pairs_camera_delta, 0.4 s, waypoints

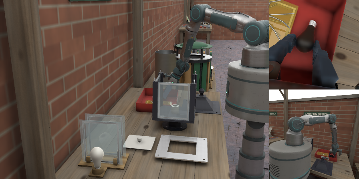R 213 36 2127, -47 81 35, 18 -29 94, 54. Base. Camera 684, -1 -96 -29

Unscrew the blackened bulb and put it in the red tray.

position x=+0 y=+2 z=+0 rotation rx=-0.3 ry=+0.2 rz=-0.4 grip=+10 | base forward=+0 left=+0 turn_left=+0.0
